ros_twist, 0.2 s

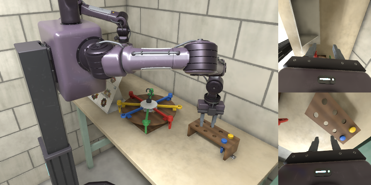R 517 -345 150, -1 1 -100, 74 -67 -1, 40. L 473 339 271, 0 0 -100, 100 0 0, 56. Base. Camera -182 -817 743, 49 73 -47, 83 -56 -1

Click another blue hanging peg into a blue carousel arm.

right_twist: {linear: {x: 0.107, y: -0.215, z: -0.057}, angular: {x: -0.02, y: -0.03, z: 0.05}}
right_gripper: {position: 0.040}
left_twist: {linear: {x: 0.000, y: 0.000, z: 0.000}, angular: {x: 0.00, y: 0.00, z: 0.00}}
left_gripper: {position: 0.056}
cmd_vel: {linear: {x: 0.000, y: 0.000}, angular: {z: 0.00}}
